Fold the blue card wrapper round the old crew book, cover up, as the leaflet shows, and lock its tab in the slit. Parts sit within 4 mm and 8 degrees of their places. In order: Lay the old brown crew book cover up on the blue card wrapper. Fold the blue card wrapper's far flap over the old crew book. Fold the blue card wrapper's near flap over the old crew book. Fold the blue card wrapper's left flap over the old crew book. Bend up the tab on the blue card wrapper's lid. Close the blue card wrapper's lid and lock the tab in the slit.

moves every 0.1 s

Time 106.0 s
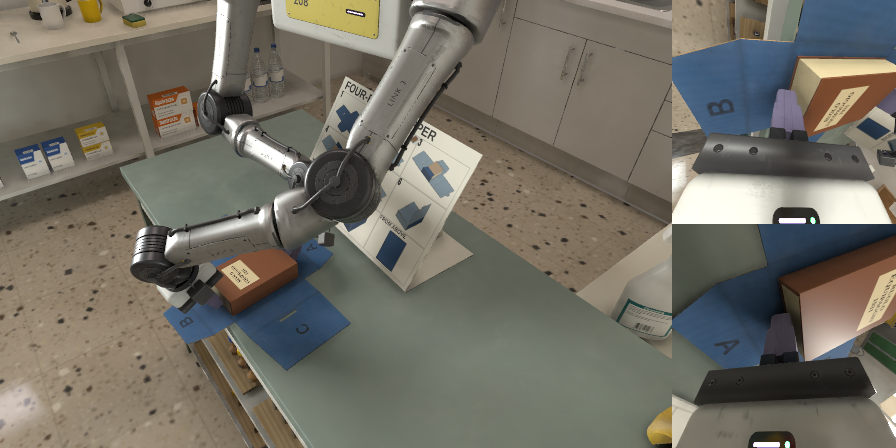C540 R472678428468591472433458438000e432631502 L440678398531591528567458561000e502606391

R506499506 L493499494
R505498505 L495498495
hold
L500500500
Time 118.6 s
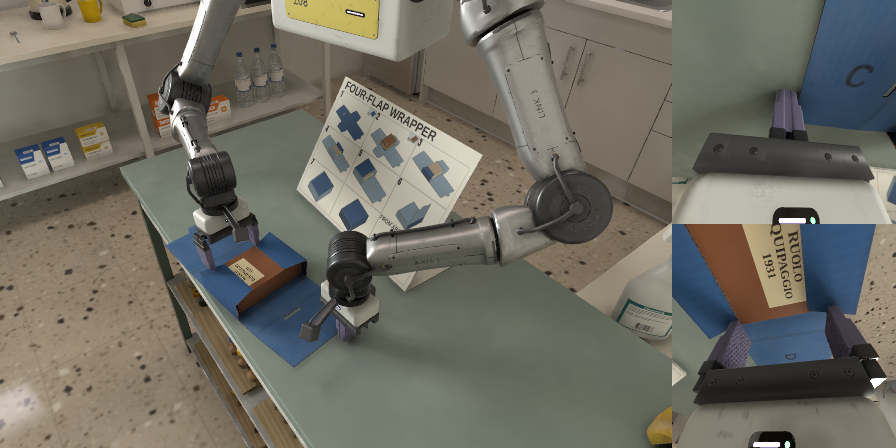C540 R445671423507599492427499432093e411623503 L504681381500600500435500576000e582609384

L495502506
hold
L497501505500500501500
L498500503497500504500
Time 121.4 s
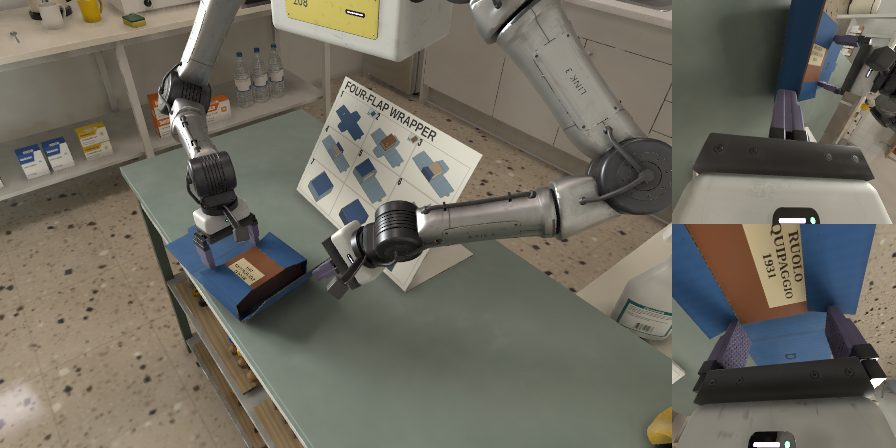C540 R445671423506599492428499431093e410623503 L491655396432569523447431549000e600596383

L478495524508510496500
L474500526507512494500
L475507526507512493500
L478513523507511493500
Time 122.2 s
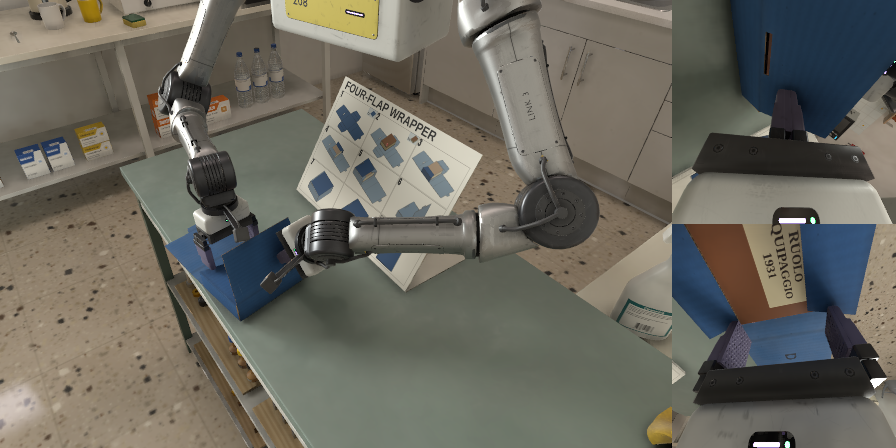C540 R445671423506599492428499431093e411623503 L474662412450571550450429550000e576610381

L494510507
L495508506
L498507504
L499506503
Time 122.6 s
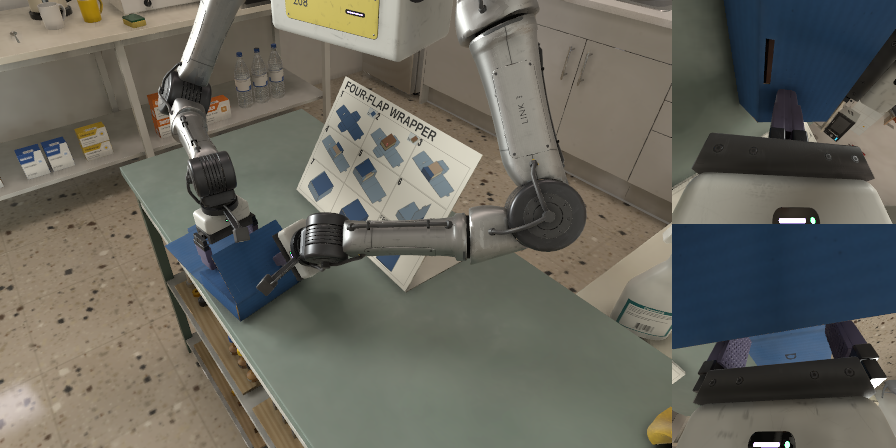C540 R445671423506599492428499431093e411623503 L472665414450570550450429550000e574612383

L499507502
L500507502
L501506501
L501507501
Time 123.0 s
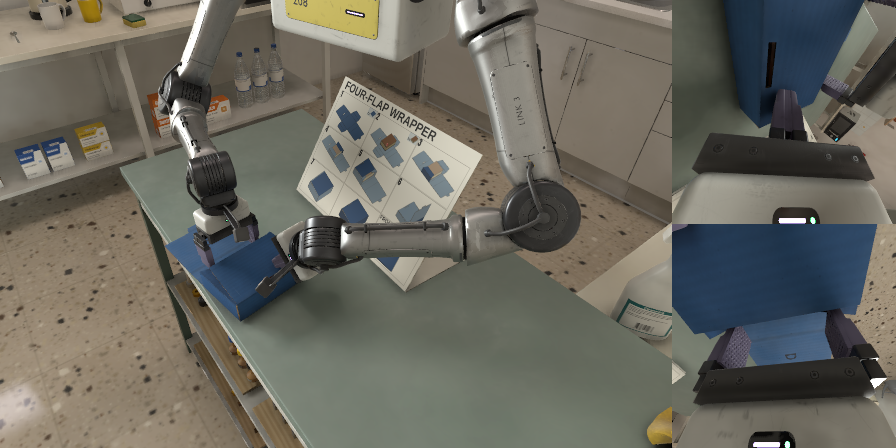C540 R445671423506599492428499431093e411623503 L471667415450570550450429550000e573613384

L501508500
hold
hold
hold
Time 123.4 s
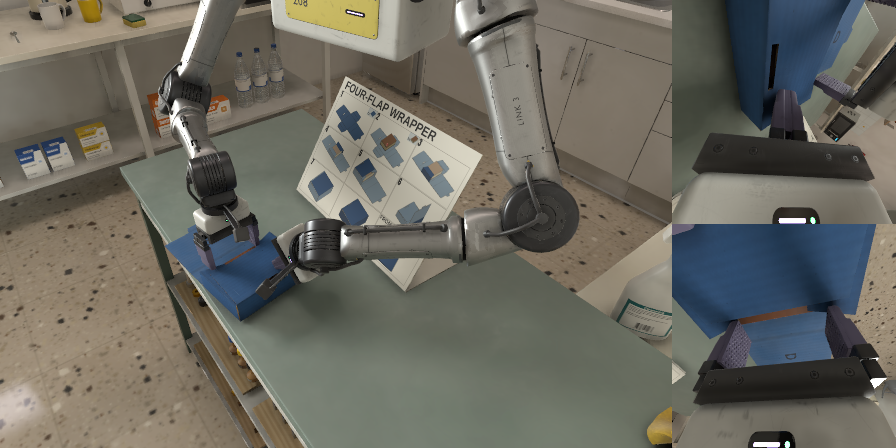C540 R445671423506599492428499431093e411623503 L471668415450570550451429550000e573613384

R502497502501500500460
R503490502500500500460
R510489504498501500460
R519493506496501501500
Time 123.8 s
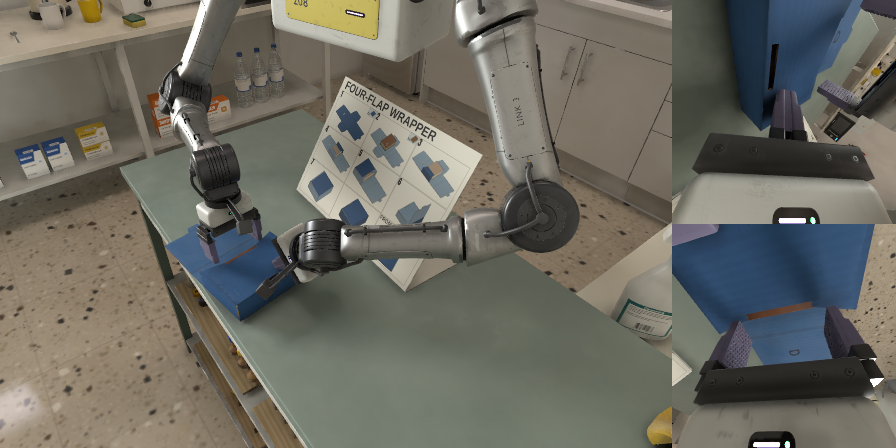C540 R448667425506599490427498432086e411623503 L471668415450570551451429550000e573613384

R530498510495500502460
R537500513495500502460
R540501514495500501467
R540502513495501501500
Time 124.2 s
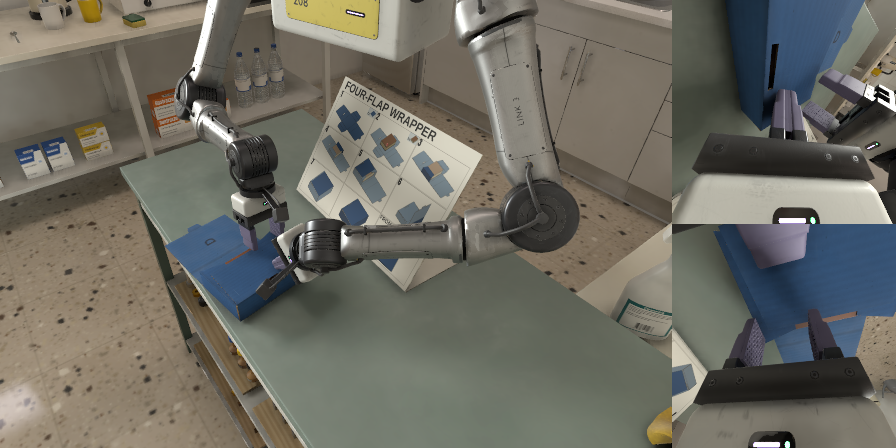C540 R463667430504598483427491432050e417627507 L471668415450570550451429550000e573613384

R539503513495501501500
R538504513495500502500
R530504511495500502500
R521505507495500501500
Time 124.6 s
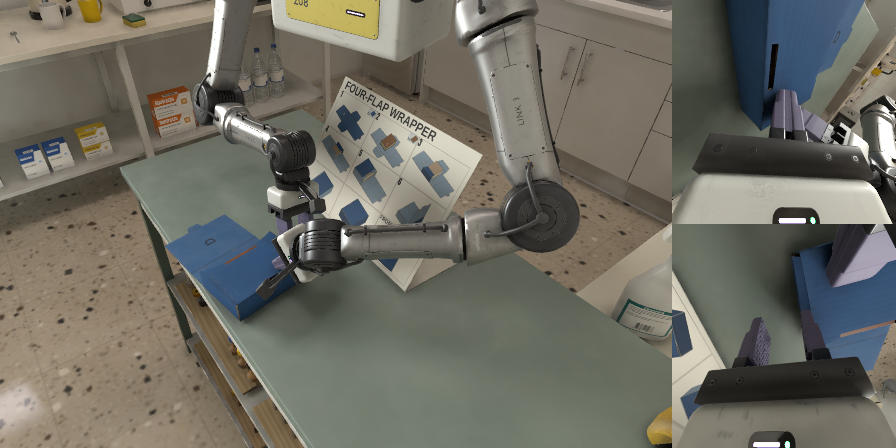C540 R478669435501597475427484434040e427630510 L471668415450570550451429550000e573613384

R510511503
R503516501499500500500
R497512498
R495505496
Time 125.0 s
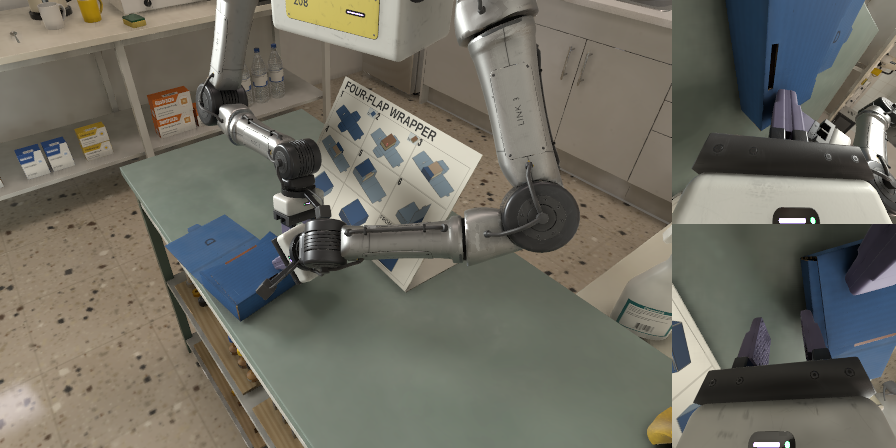C540 R479674435501596473427482434040e429631512 L471668415450570550451429550000e573613384

R495501495
R496500496
R496500496
R496500496e496499496
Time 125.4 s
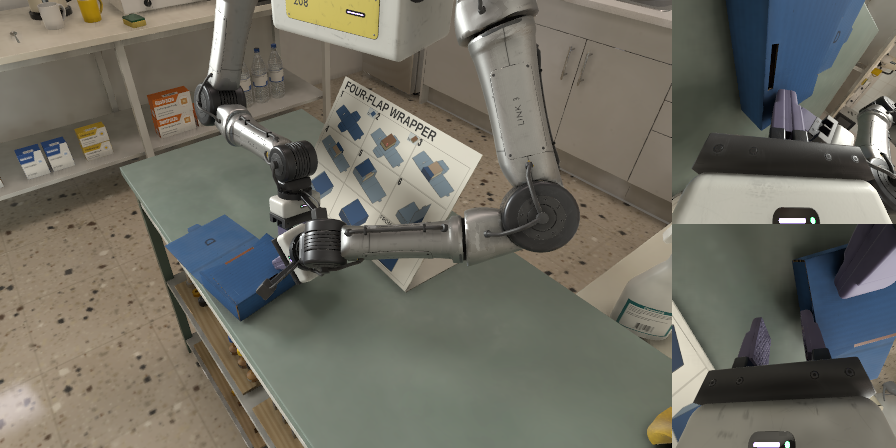C540 R477674433501596474427483434040e428631511 L471668415450570550451429550000e573613384

Re496499497
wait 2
R498500499
R498500498
hold
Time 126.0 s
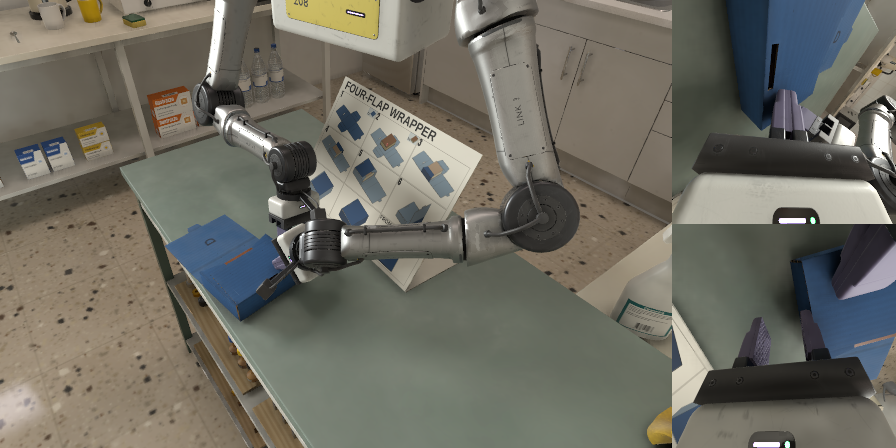C540 R477674433501596474427483434039e427630510 L471668415450570550451429550000e573613384

R499499499
R503497503
R506493508500501500500
R502490513501504499500
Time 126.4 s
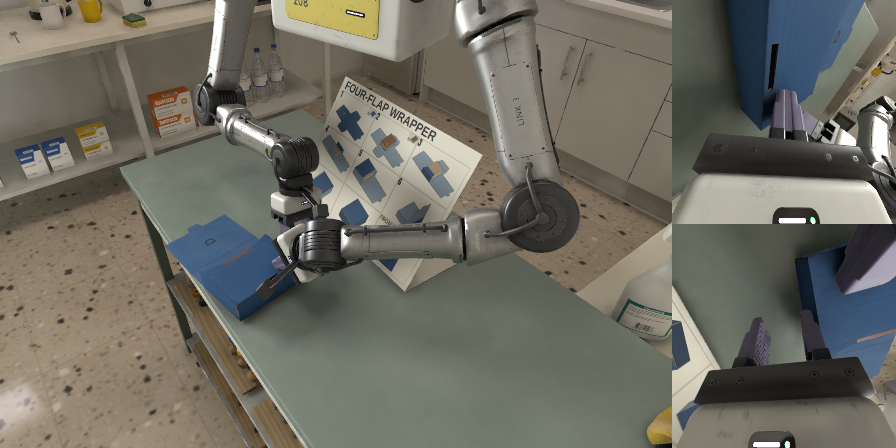C540 R478672435501596474426483435040e428631511 L471668415450570550451429550000e573613384

R494489515501507499500
R484489517502512497500
R479488520503516496500
R474490521504518496500
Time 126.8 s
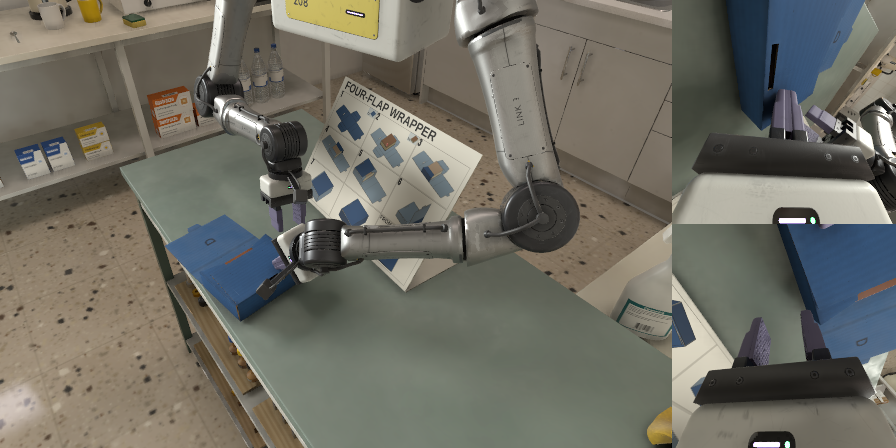C540 R471667443501597477414489450040e426630519 L471668415450570550451429550000e573613384

R473493520504518496500
R472496518504518497500
R471498517504518497500
R470499516504518497500
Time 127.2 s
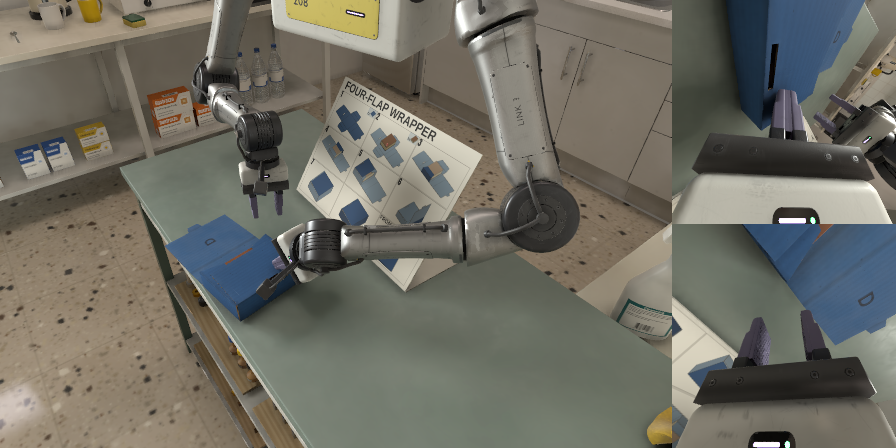C540 R459665450500598483403496475040e422627530 L471668415450570550451429550000e573613384

R469501517503518497500
R469502516503518497500
R470503515504518498500
R470504514504518498500
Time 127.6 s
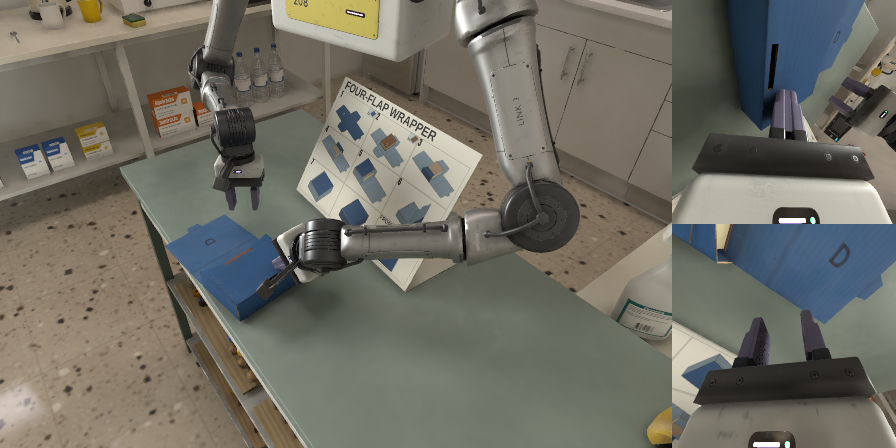C540 R445666457500599488400500502040e419623539 L471668415450570550451429550000e573613384

R469506514504519498500e491490515
R469507513503519498500
R469508513503518499500
R470510513504518499500
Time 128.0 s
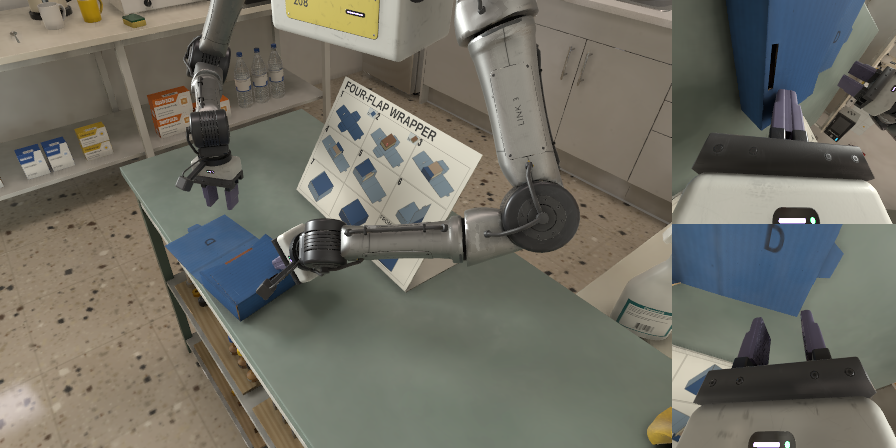C540 R432669463500600493405502530040e415618545 L471668415450570550451429550000e573613384

R471511512504518499500
R471514511504518499500
R473516511503519500500
R481516507503519500500
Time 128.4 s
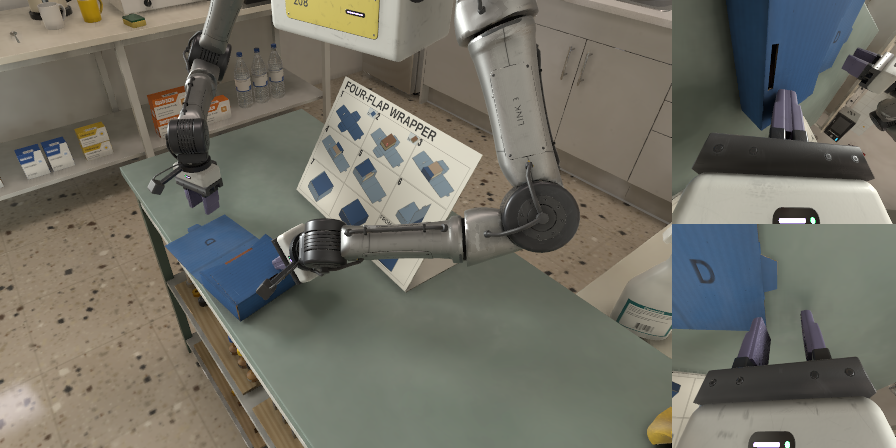C540 R420675467500600498417501556040e415617549 L471668415450570550451429550000e573613384

R490514504503517500500
R496509502502510500500
hold
hold
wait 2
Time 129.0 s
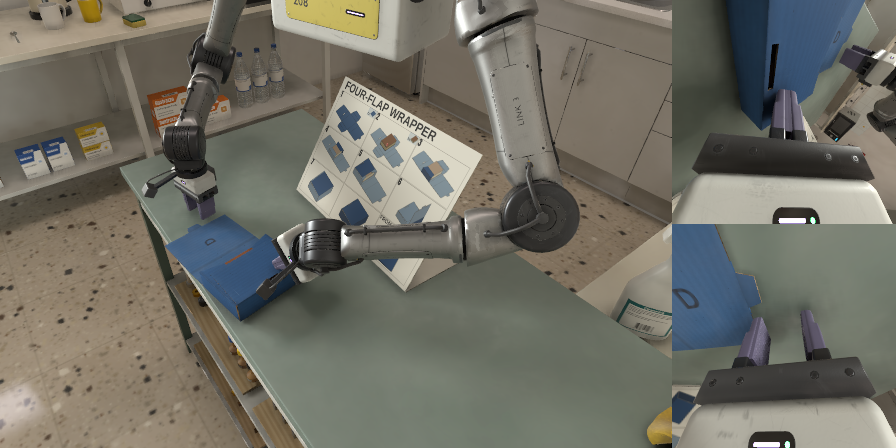C540 R418678468500600501424500565040e418618548 L471668415450570550451429550000e573613384

hold
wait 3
R501505500
R501510499
R502509498
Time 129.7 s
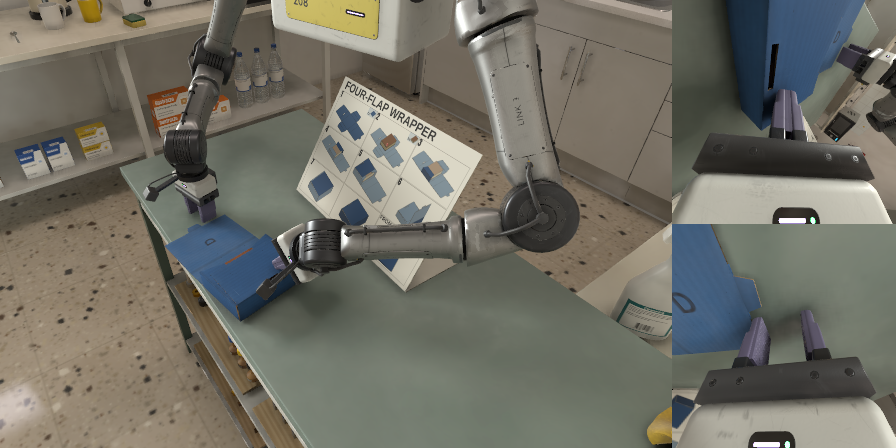C540 R418681467500600501424500565040e418619548 L471668415450570550451429550000e573613384

R502504498
R504501497
R505501496
R504501496
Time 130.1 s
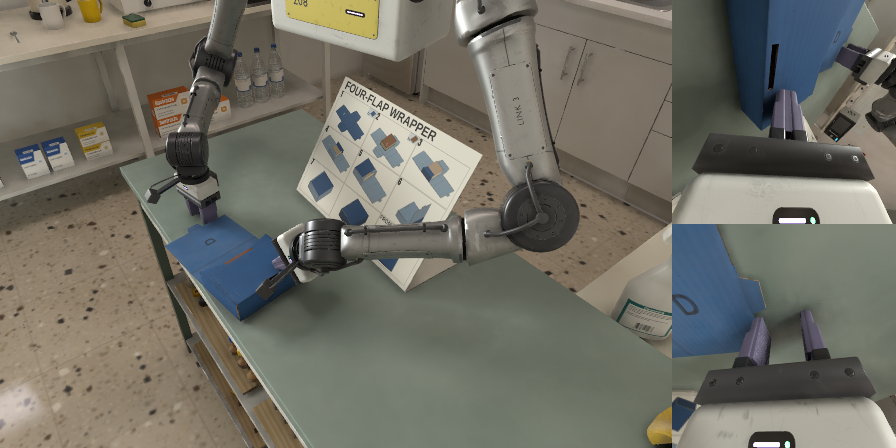C540 R419681467500600501424499565039e419620546 L471668415450570550451429550000e573613384

hold
R504499497
R504496497
R503494497
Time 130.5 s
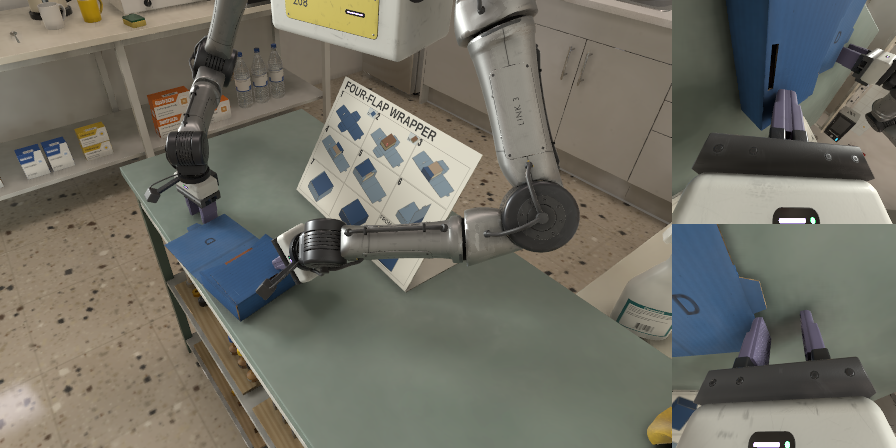C540 R419680466500600501425499566039e419620546 L471668415450570550450429550000e573613384

R502494498
R499496501
R496498504
R494498504499503498500
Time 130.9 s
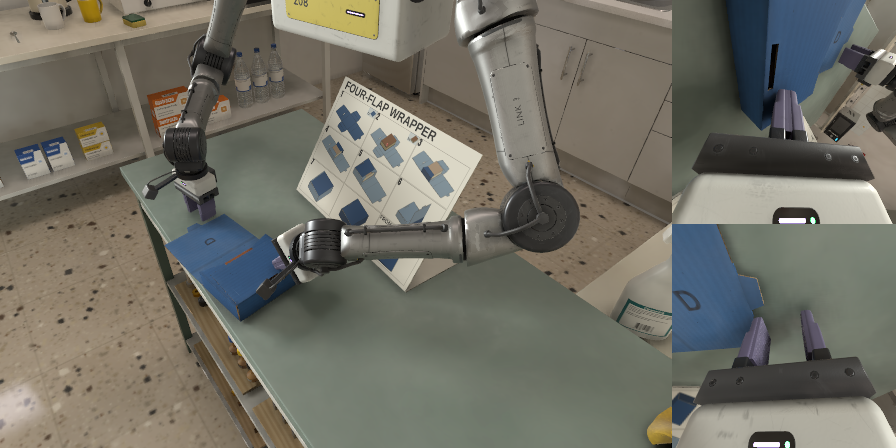C540 R418679467501600500425500566040e418619547 L471668415450570550451429550000e573613384

R495497498497507497500
R499498483496505496500
R502501469496502496500
R500504467495500495500
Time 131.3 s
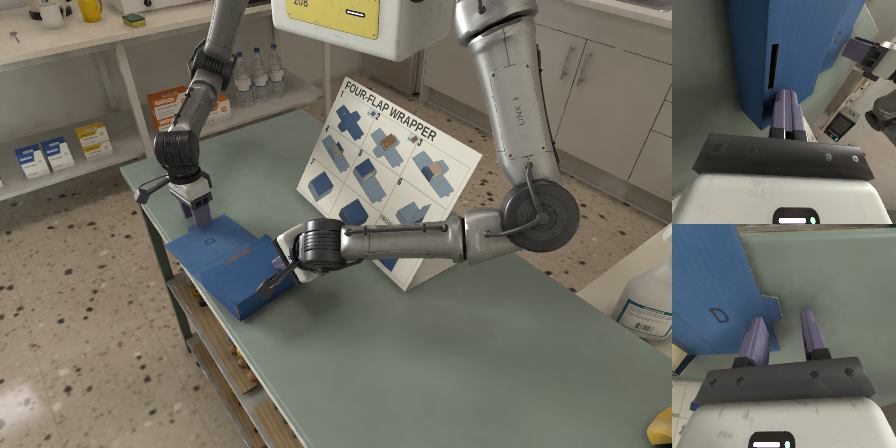C540 R418679458506600495429508570040e419621543 L471668415450570550451429550000e573613384

R498505476495500495500
R499504488
R502502494
R504501496
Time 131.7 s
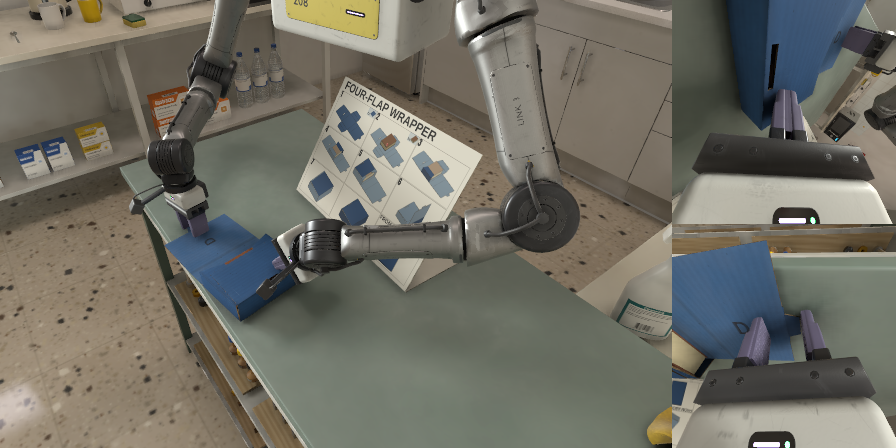C540 R418680453510599491429513570040e420623538 L471668415450570550451429550000e573613384

R505500496
hold
R504501498501500501500
R504502498505500506500
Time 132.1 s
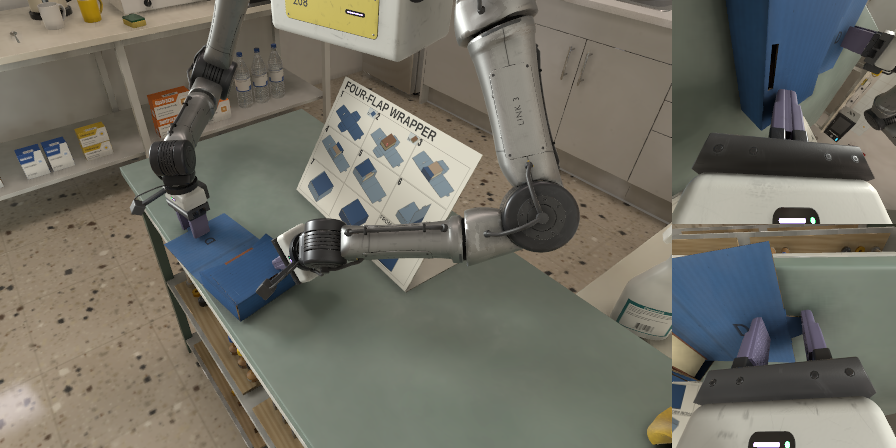C540 R418680453507600494429509570041e420624537 L471668415450570550450429550000e573613384

R504501497509500509500
R505500497507500507500
R505499496504500504500
R506499497503500503500
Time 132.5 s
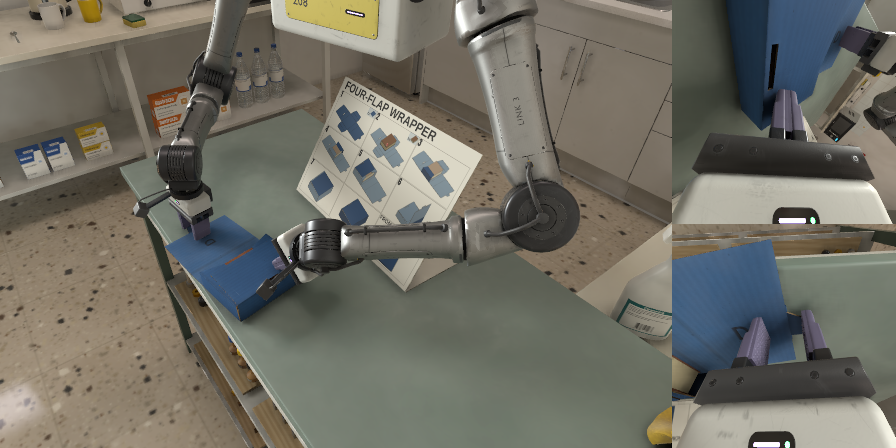C540 R418680452496600504429495570041e421625532 L471668415450570550450429550000e573613384

R506499496503500503500
R508500495503500503500
R509501494502500502500
R509502493500500499500
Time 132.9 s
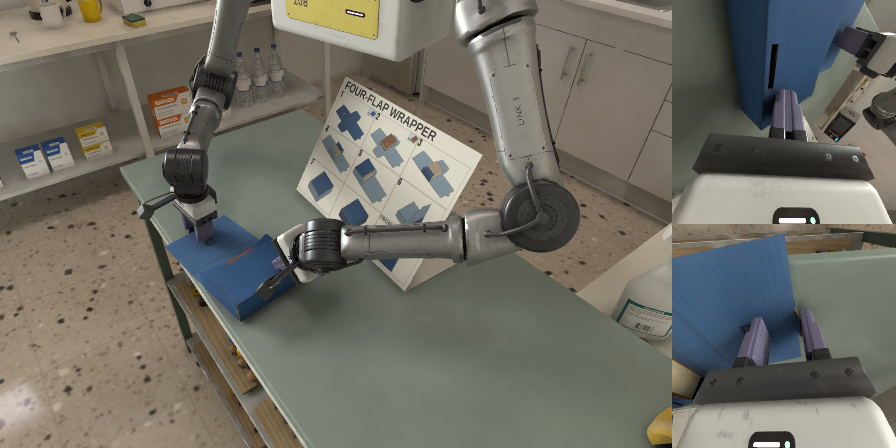C540 R421680450492599508429489570040e422627528 L471668415450570550450429550000e573613384

R507502494498500497500
R505502496495500495500
R504502497494500494500
R502502499496500496500
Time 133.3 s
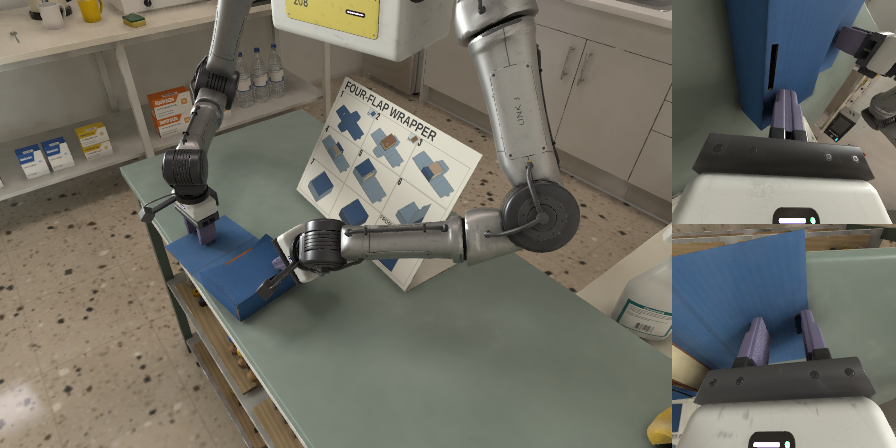C540 R422680448499600502429498570040e423627529 L471668415450570550450429550000e573613384

R501500500498500498500
R499495502
R496490504501500501500
R493488507500500500500
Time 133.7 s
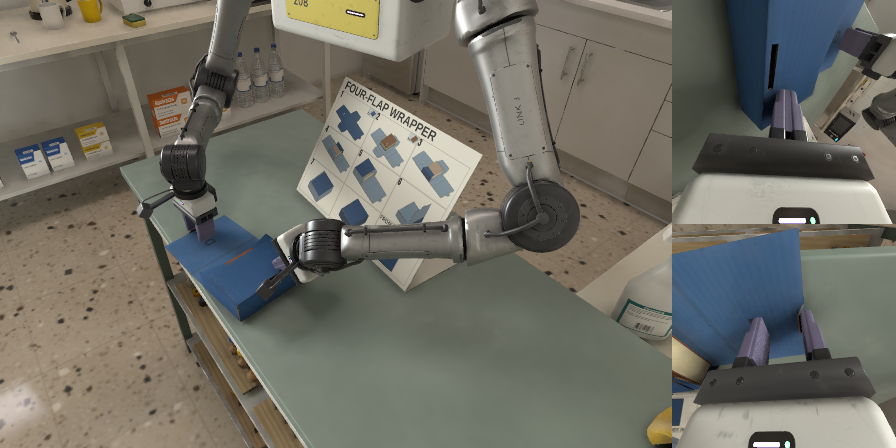C540 R421678449499600502429498570040e422627530 L471668415450570550451429550000e573613384

R492489508
R495494506
R499498502
hold
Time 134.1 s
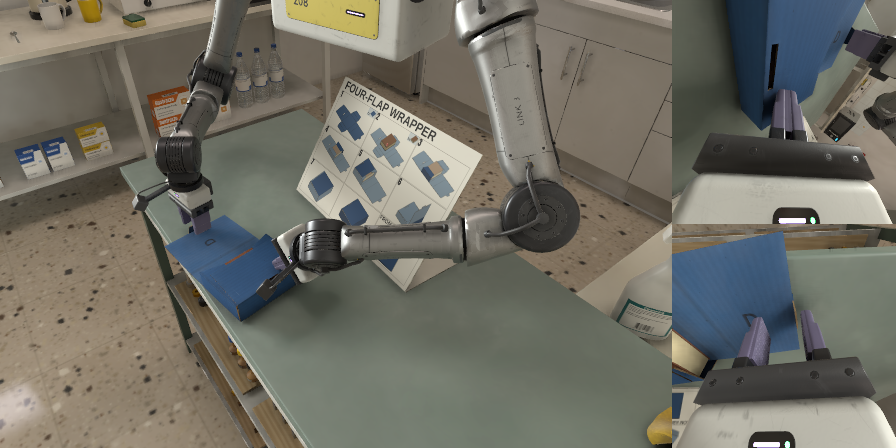C540 R420675451500600501429499570040e421625533 L471668415450570550451429550000e573613384

hold
hold
hold
hold
R499500501
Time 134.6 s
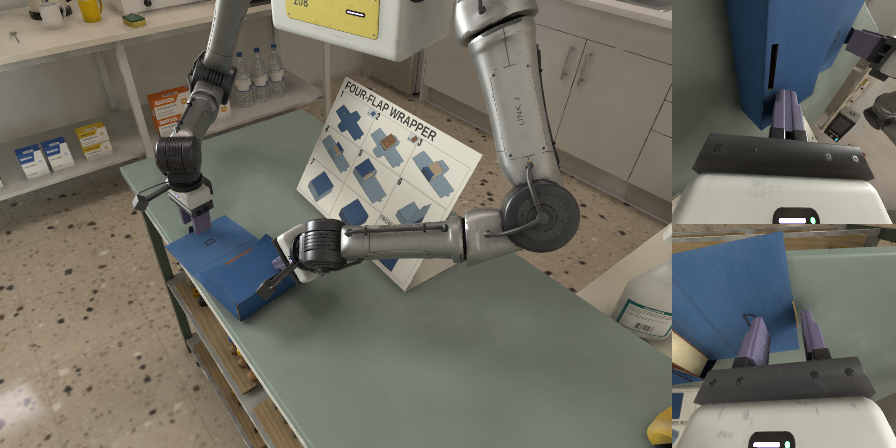C540 R420675451500600501429499570040e421625533 L471668415450570550451429550000e573613384

hold
hold
hold
R498501506500499500460
R497501511500498500500
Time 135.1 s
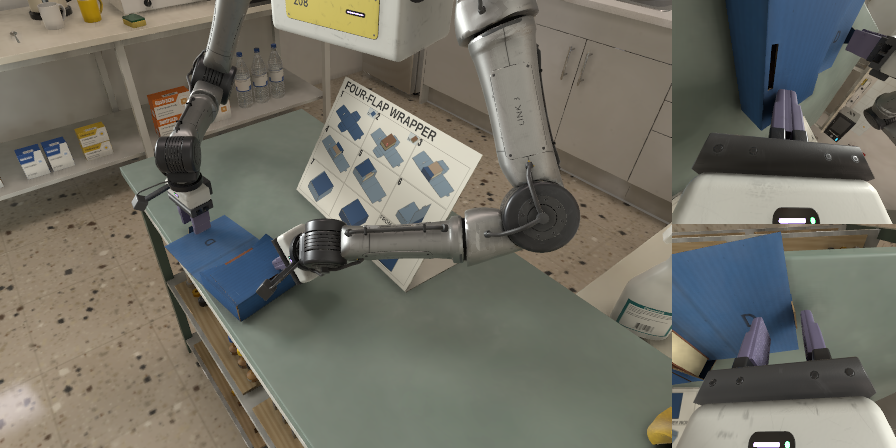C540 R419675452500600501428499570040e420625534 L471668415450570550451429550000e573613384

R498501517500498500500
R501501520500498500500
R504503522500497500500
R506505520
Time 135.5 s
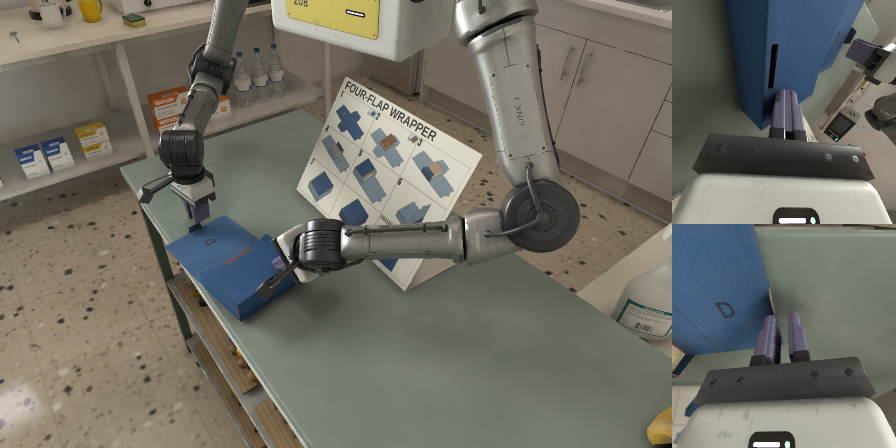C540 R419676460500600501426499567009e419622541 L471668415450570550451429550000e573613384

R506506515500498499500
R505507510500498500500
R503509504
R502511500
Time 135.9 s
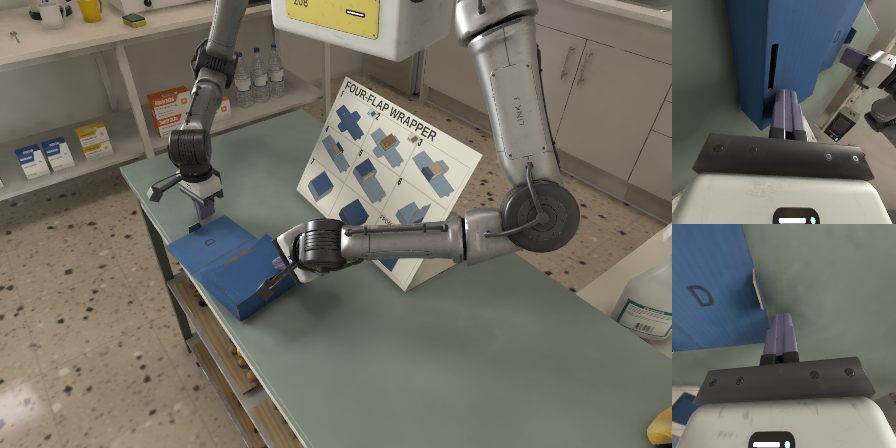C540 R421679465500600501424499565000e420621545 L471668415450570550451429550000e573613384

R502508498
R502504498
R503502497
R505501496
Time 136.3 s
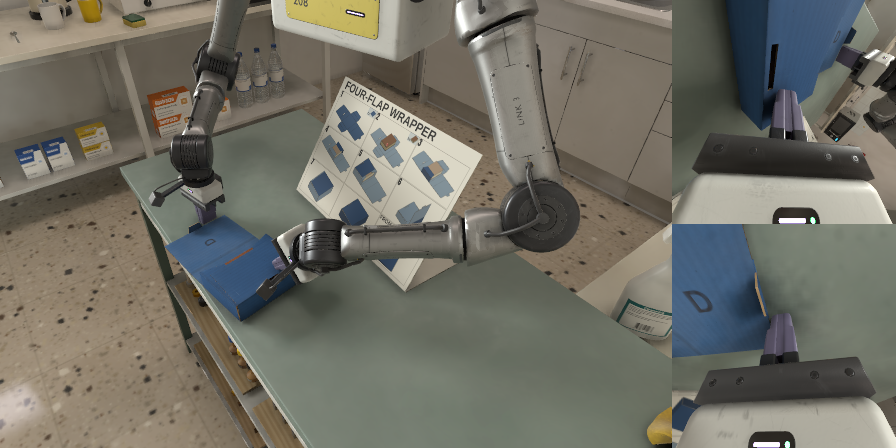C540 R422681464499600501424499566000e421622544 L471668415450570550451429550000e573613384

hold
hold
R502499499496499502500
R502498499492499506500
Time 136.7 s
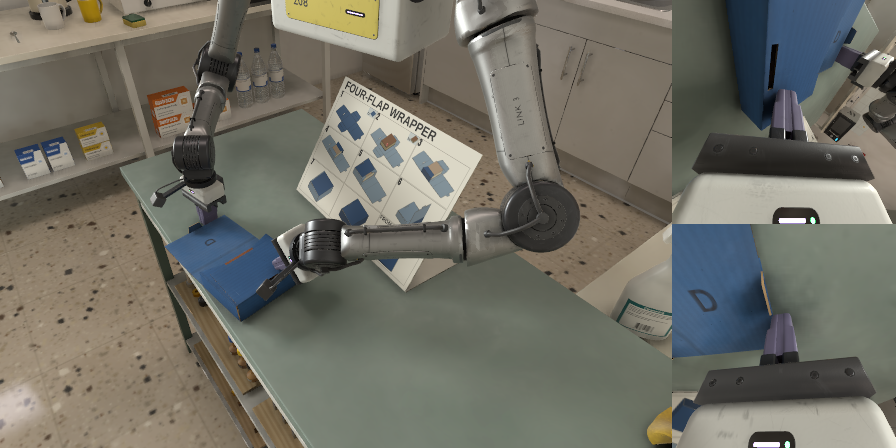C540 R423681463498600499424499565000e422622544 L471668415450570550450429550000e573613384

R502496499489500509500
R502495499488500510500
R502494499487500510500
R503494499487500510500e508494517
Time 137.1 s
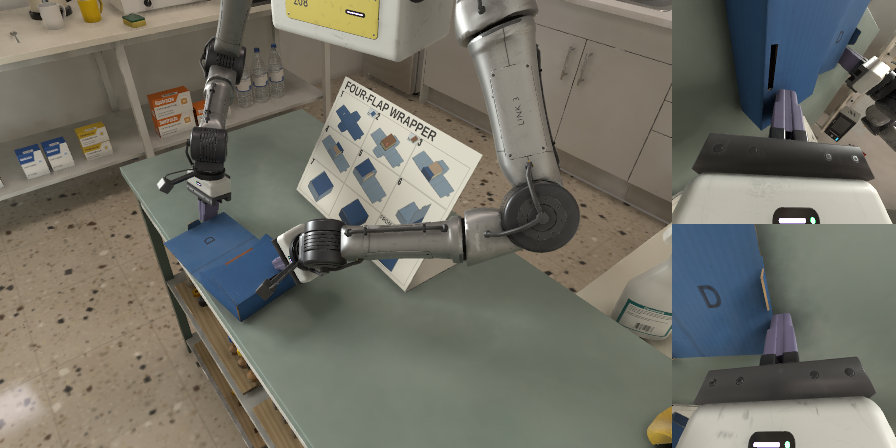C540 R423679463483597482425499566000e425620551 L471668415450570550451429550000e573613384

R503495499490506505500e510498512
R504495500493511499500e512501507
R504489499492509493500
R505483498490503490500
